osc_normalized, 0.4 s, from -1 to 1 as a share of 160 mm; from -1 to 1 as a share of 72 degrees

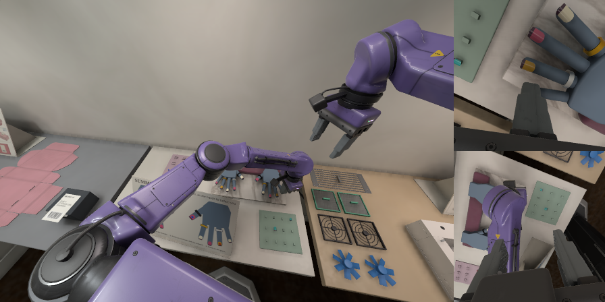R 496 -96 424, 0 0 -100, -71 -71 0, 60. L 546 -73 69, 1 0 -100, 81 58 1, 0. Base. Camera 121 32 706, 63 27 -73, 40 -92 0

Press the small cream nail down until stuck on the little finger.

[0.000, 0.000, 0.000, 0.000, 0.000, 0.000, -0.28, -0.012, 0.104, 0.173, 0.000, -0.001, -0.015, 1.00, 0.000, 0.000, 0.000]
